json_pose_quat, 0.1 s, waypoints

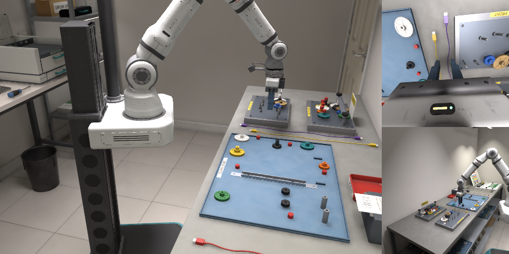R 562 42 112, 0 0 -100, 33 94 0, 27. Base. Camera 174 -1234 615, 5 91 -42, 100 -5 0
{"arm": {"position": [0.562, 0.042, 0.112], "rotation": [0.001, -0.167, -0.986, -0.001], "gripper": 0.027}, "base": [0.000, 0.000, 0.000]}

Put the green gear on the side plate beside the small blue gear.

{"arm": {"position": [0.524, -0.025, 0.112], "rotation": [0.005, -0.167, -0.986, 0.000]}, "base": [0.001, 0.000, 0.000]}
